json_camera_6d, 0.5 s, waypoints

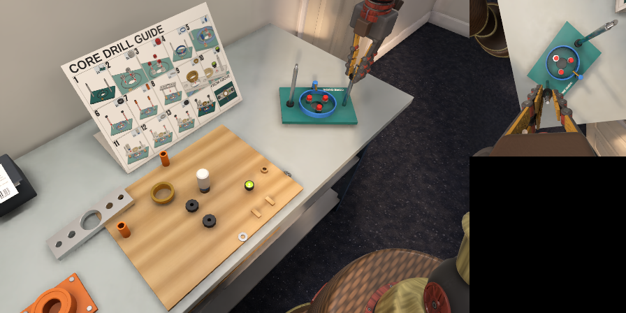R 333 -235 894, 1 61 79, -63 -61 48, 21. Camera 700, -1 -62 -78
{"arm": {"position": [0.333, -0.235, 0.894], "rotation": [-0.777, 0.502, -0.379, -0.629, -0.609, 0.483], "gripper": 0.021}}

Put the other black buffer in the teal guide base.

{"arm": {"position": [0.333, -0.189, 0.954], "rotation": [-0.778, 0.503, -0.377, -0.629, -0.611, 0.481], "gripper": 0.012}}
